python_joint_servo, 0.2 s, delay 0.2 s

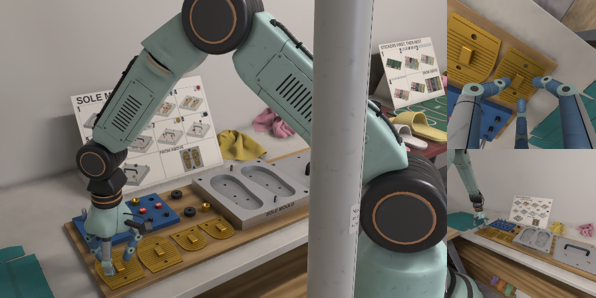R joints -35 39 101 -8 34 -48, 401 299 44, 1 0 -100, 1 100 0, 42, tips 0 -29 146, 25 15 147, -25 15 147. Torso joints 280. Base. Camera -297 527 657, 73 -53 -44, -58 -82 3
arm.servo_j([-0.615, 0.684, 1.757, -0.147, 0.588, -0.829])
arm.gripper.move(0.042)
arm.move_thumb(0.000, -0.029, 0.146)
arm.move_index(0.025, 0.015, 0.147)
arm.move_middle(-0.025, 0.015, 0.147)
torso.move(0.280)
base.move(0.000, 0.000, 0.000)

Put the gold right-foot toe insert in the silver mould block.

arm.servo_j([-0.614, 0.709, 1.751, -0.151, 0.569, -0.825])
arm.gripper.move(0.030)
arm.move_thumb(0.000, -0.025, 0.146)
arm.move_index(0.019, 0.011, 0.147)
arm.move_middle(-0.019, 0.011, 0.147)
